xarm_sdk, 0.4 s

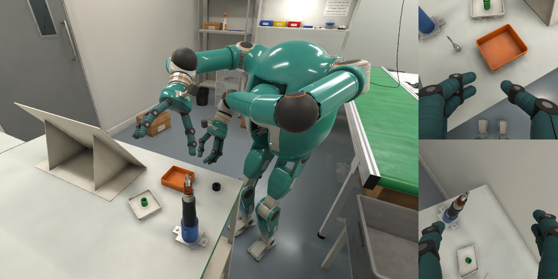R 612 118 287, 53 56 -64, 81 -12 57, 126, tips 0 -75 146, 12 74 147, -12 74 147. L 427 3 92, 54 6 -84, -3 -100 -8, 36, tips 0 27 145, 12 -26 147, -12 -26 147. Base. Camera 772 503 551, -50 -68 -53, -82 58 2
right.set_servo_cartesian([611.5, 118.1, 287.3, 137.9, -30.9, 106.7])
right.set_gripper_position(850)
right.move_thumb(0.0, -75.0, 145.5)
right.move_index(11.5, 73.7, 146.7)
right.move_middle(-11.5, 73.8, 146.7)
left.set_servo_cartesian([426.7, 2.7, 92.3, -174.3, -32.2, -4.7])
left.set_gripper_position(242)
left.move_thumb(0.0, 27.2, 145.3)
left.move_index(11.5, -25.9, 146.6)
left.move_middle(-11.5, -25.7, 146.6)
base.move(0.0, 0.0, 0.0)

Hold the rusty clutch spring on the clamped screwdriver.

right.set_servo_cartesian([591.6, 139.7, 274.0, 158.8, -35.7, 81.3])
right.move_thumb(0.0, -74.9, 145.6)
right.move_index(11.5, 73.6, 146.8)
right.move_middle(-11.5, 73.6, 146.8)
left.set_servo_cartesian([426.9, 2.7, 93.0, -174.3, -32.3, -4.7])
left.set_gripper_position(244)
left.move_thumb(0.0, 28.1, 145.2)
left.move_middle(-11.5, -26.6, 146.6)
base.move(-0.1, 0.1, 0.0)
